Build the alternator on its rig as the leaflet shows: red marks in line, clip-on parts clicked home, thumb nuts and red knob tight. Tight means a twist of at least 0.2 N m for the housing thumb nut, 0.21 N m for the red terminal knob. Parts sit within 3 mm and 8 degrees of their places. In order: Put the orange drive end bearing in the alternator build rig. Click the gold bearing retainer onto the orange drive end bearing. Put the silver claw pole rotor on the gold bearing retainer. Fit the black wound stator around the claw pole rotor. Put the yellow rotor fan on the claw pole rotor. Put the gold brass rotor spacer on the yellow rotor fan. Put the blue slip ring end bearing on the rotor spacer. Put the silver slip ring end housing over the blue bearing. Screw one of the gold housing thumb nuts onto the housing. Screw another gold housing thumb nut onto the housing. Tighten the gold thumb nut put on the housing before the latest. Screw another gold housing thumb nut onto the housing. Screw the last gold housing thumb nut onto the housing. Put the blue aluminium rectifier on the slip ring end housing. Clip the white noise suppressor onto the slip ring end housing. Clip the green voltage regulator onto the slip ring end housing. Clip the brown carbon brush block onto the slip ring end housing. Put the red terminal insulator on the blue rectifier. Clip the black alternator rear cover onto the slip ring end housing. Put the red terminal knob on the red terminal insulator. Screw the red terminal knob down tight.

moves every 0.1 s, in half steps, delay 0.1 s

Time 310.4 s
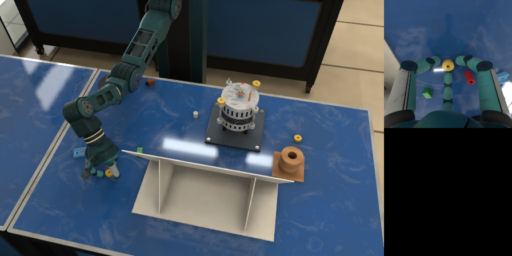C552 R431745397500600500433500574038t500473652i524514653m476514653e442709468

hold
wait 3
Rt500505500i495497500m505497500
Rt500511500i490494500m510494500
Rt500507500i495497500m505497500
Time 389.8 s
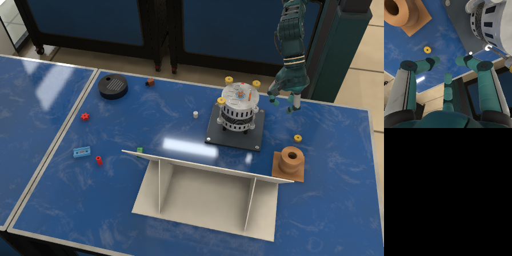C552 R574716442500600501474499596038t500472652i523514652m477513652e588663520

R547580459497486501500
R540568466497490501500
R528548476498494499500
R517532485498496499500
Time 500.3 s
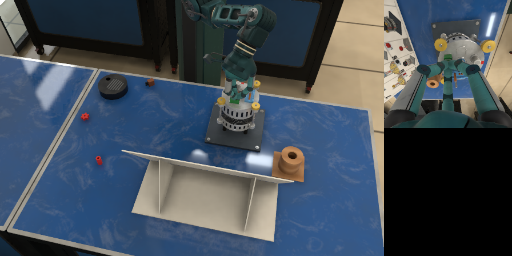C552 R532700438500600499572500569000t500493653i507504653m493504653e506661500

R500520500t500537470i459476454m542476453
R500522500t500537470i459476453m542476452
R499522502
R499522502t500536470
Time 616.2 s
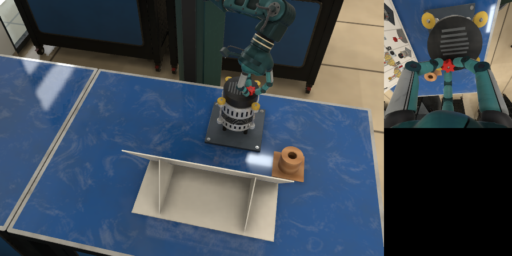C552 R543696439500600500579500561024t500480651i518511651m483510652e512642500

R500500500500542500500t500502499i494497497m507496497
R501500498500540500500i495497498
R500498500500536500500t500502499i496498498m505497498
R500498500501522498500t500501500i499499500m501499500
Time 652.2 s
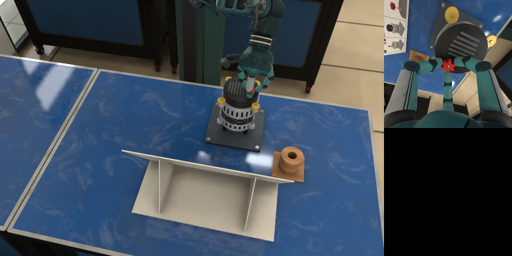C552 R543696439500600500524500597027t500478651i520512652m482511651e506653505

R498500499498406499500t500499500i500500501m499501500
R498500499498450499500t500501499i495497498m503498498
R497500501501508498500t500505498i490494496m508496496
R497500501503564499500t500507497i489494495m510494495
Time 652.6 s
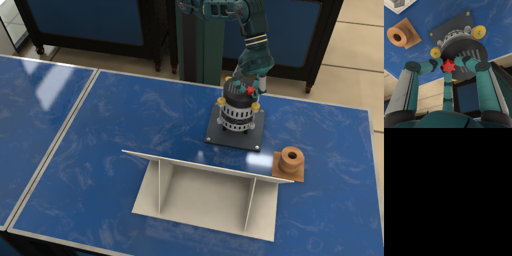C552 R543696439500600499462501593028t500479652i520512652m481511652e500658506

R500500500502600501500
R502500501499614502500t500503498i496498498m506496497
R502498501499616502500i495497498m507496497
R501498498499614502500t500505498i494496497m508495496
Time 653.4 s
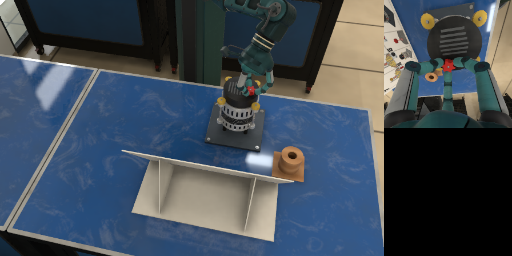C552 R543696439500600500580500560024t500480651i519511652m483510651e513640499

R500500500500540500500
R500500500500540500500
R500498500500528500500
hold
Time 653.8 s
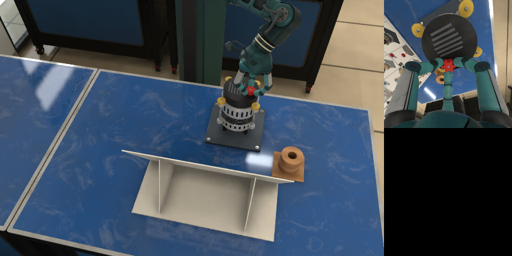C552 R543696439500600500594500534024t500480651i519511652m483510651e517628494

hold
Ri491494496m506496498
Rt500505498i492494496m505497498
Rt500502499i497498498m502499499
R500500500t500499500i501500500m500500499
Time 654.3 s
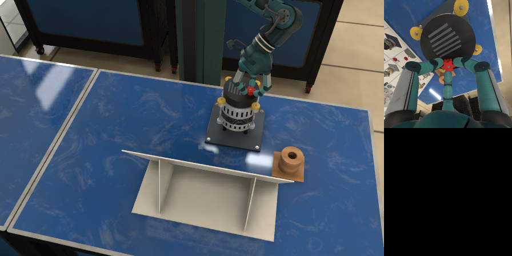C552 R543696439500600500596500529024t500480651i519511652m483510651e518624493

R500500500501486498500m499500500
R500500500501466498500
R499502502500456500500
R499500502499454502500
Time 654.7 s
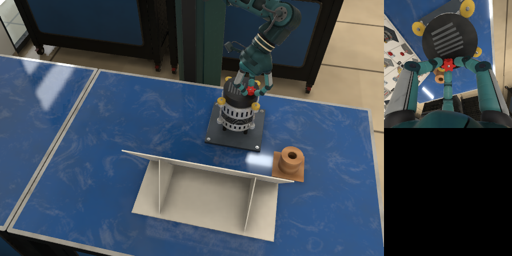C552 R543696439501600500592499540027t500478652i520512652m483510651e516632495

R499500502500452500500
R499502502500432500500
R500502500500406500500
R499500502500392500500
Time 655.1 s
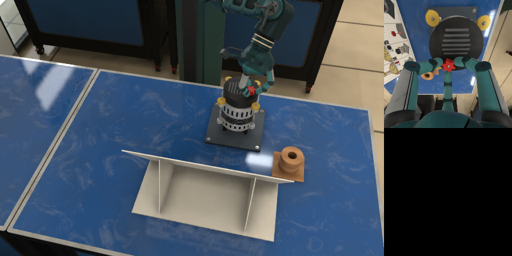C552 R543696439500600500562500578027t500478652i520512652m482510651e512644501

R497500501500388500500t500498501i501501501m499501502
R497500501500386500500m502499502
R498500499500388500500t500501500i497498499m501499500
R498500499498424499500t500506498i492495497m507496497
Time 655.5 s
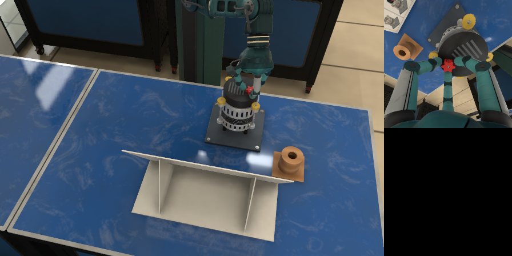C552 R543696439499600500485499599029t500477652i521512653m482511653e503656506

Rt500509497i488493495m510494494
R498500499501532498500t500507497
R498500499503582499500
R500500500500608500500i491495496
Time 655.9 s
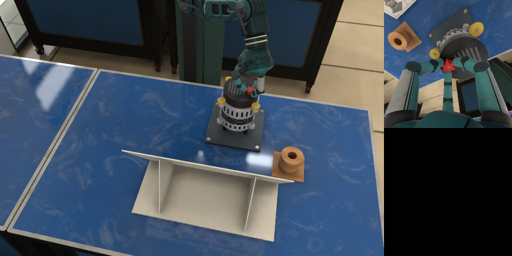C552 R543696439500600500480500598024t500481651i518510652m482510652e500658506

R500500500499614502500
R503500499499616502500
R501498498499614502500
R500498500499592502500
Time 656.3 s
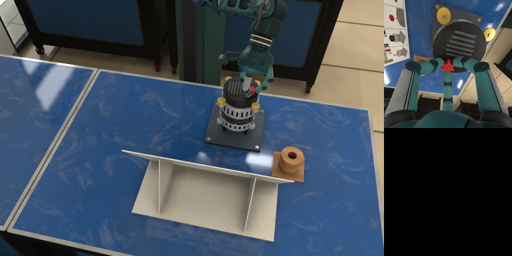C552 R543696439500600500549500587024t500480651i518510652m482510652e509649503

R500498500502562501500
R500498500502546501500
R500498500500542500500i490494495m508496497
R500500500500542500500
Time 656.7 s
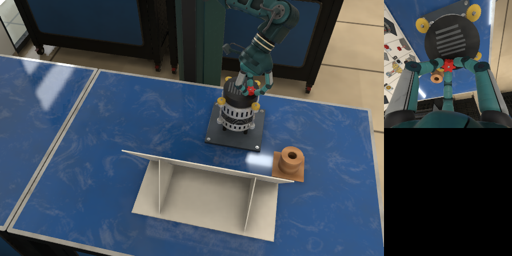C552 R543696439500600500586500551024t500481651i519511652m483510651e515637497

R500500500500536500500t500504499i493496497m505497498
R499498502500520500500t500501500i498499500m501500500
R502498501500502500500t500499500i501500500m499501500
R500500500500478500500
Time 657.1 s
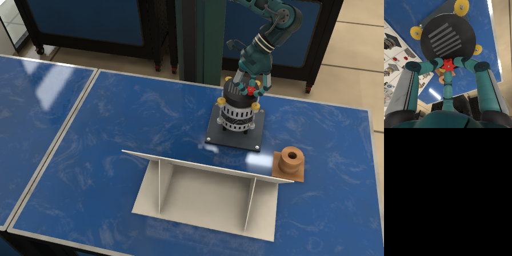C552 R543696439500600499596500529025t500479652i520511653m483510652e517625493

R500500500500462500500
R499502502500456500500
R499500502500454500500m499500500
R499500502500446500500
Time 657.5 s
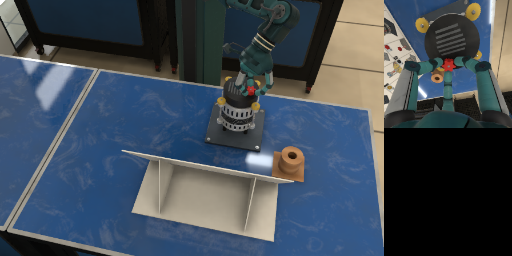C552 R543696439500600500585500553027t500479652i521512653m482510652e515636497

R500500500500422500500
R499502502500398500500
R499502502500388500500
R497500501500386500500t500498501m502499501
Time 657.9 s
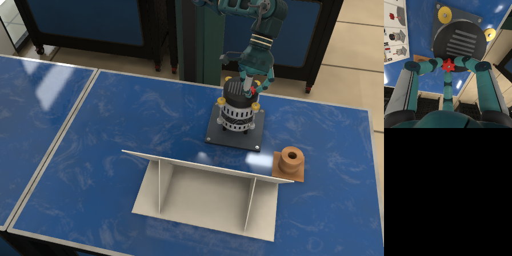C552 R543696439500600500538500592028t500479651i521512652m482511652e509650503

R498500499500384500500
R498500499500400500500t500499500i499499499m501500500
R498500499498442499500t500504499i494497498m504497497
R498500499500494500500t500507497i490495496m509495495
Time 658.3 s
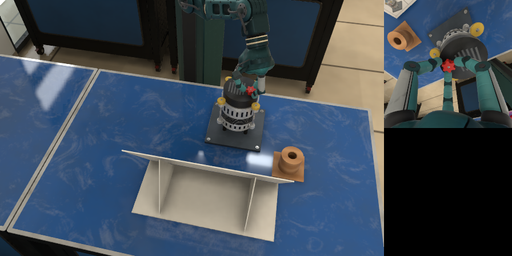C552 R543696439499600500465500594028t500477652i520512652m481511653e501658506

R497500501501554498500t500508497i489494496m510494495
R499500502501596498500
R500500500500612500500t500504498i493496496
R501500498501616503500t500505498
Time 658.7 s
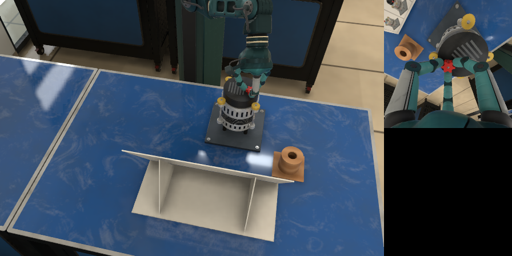C552 R543696439501600500508500600024t500480651i518510652m482510652e503656506

R503498499501616503500i492495496m510494495
R501498498499606502500
R500498500499580502500m508495496
R499498502499556502500i490494496
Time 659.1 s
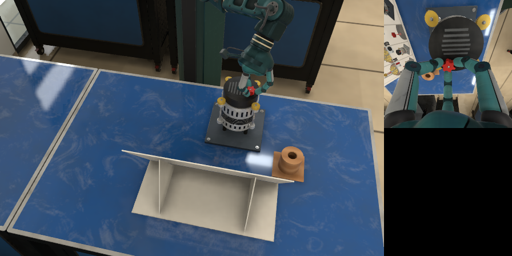C552 R543696439500600500575500566024t500480651i519511651m484509651e512644501

R500498500500544500500
R498498499502540501500
R498500499502540501500
R499500502500532500500
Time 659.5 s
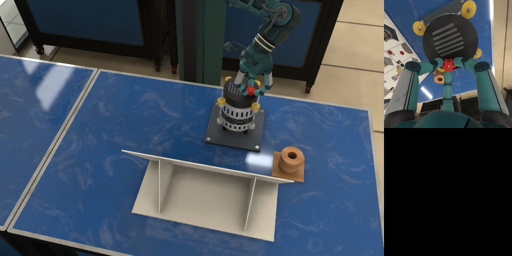C552 R543696439500600500591500542024t500480651i519511652m483510651e516633496

R499498502
hold
hold
Rt500505498i493495497m504497498
R500500500500498500500t500501499i498499499m501499499
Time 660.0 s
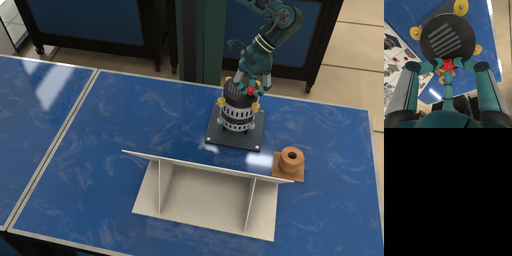C552 R543696439500600500596500529024t500480651i518511652m484509651e518624493

R500500500500482500500t500499500i501500500m499500500
R500500500500464500500t500499500
R499500502500456500500
R499500502500454500500
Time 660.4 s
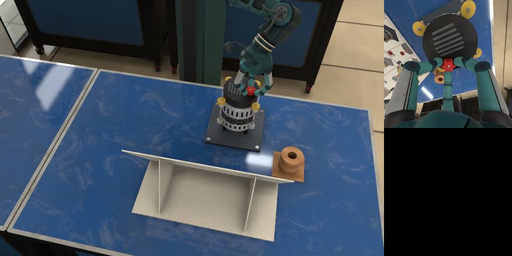C552 R543696439500600500591500541027t500478652i520512652m482510651e516632496

R499500502500450500500
R500500500500426500500
R500502500500402500500
R497502501500390500500
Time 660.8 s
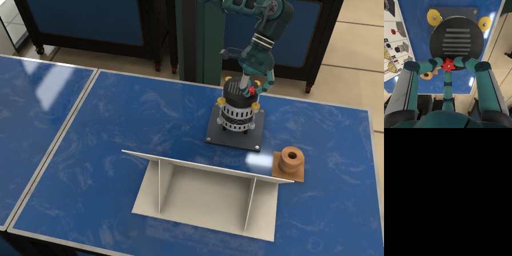C552 R544696439500600500559500581027t500478652i520512652m482510651e512645501

R497500501500386500500t500498501i501500500m500500501
R498500499500384500500t500501500i497498499m502499500
R498500499500394500500t500505498i492496497m506496497
R498500499499434497500t500508497i489494495m510494495
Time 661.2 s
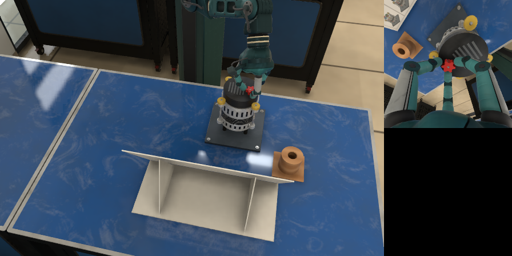C552 R543696439499600500481500598027t500478652i519511652m482511652e503656506

R498500499499482497500
R498500499501542498500
R500500500502588501500
R500500500502610501500
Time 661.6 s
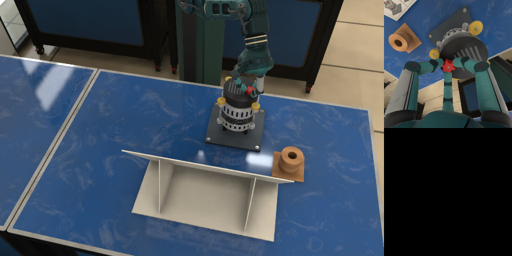C552 R543696439500600500483500599024t500480651i518510651m482510652e500658506

R501500498500616500500
R501498498499616502500
R501498498499610502500
R500498500499586502500
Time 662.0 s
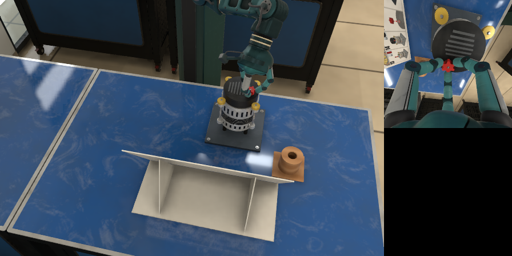C552 R543696439501600500553499585024t500480651i518510651m483510651e509649503

R500498500502560501500
R500498500502544501500
R500500500500542500500
R500500500500542500500
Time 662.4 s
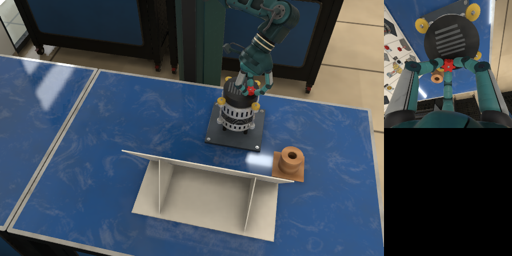C552 R543696439500600500588500547024t500480651i519511651m483510651e515636497

R499500502502534501500t500503499i494497498m504498498
R499498502t500501500i499499500m499500500
R499498502500496500500t500499500i501500500m498501500
R500500500501474498500
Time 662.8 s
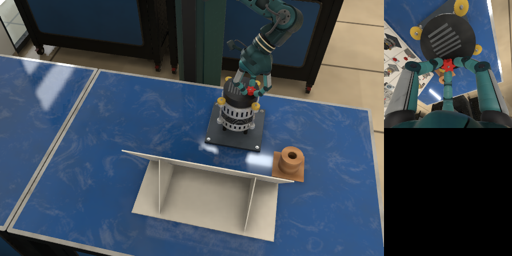C552 R543696439500600500596500529025t500479652i519511652m483510651e518623493

R499500502501460498500
R499500502500456500500
R499500502499454502500
R500500500500442500500
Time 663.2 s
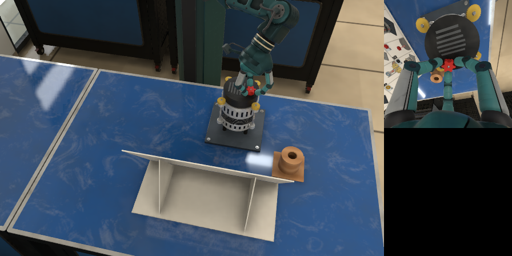C552 R543696439500600500584500555028t500478652i521512652m482511651e514637497

R500502500500416500500
R499502502500396500500
R497500501500388500500
R497500501500386500500t500498501i501501501m502499502
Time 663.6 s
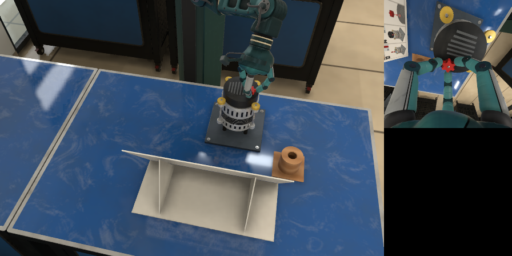C552 R543696439500600501535500594028t500478652i520512652m482511651e509650504

R498500499498384499500m498501502
R498500499499406497500t500502500i496498499m502499499
R498500499501452498500t500506498i491495496m507496496
R500500500500508500500t500508497i489494495m510494495
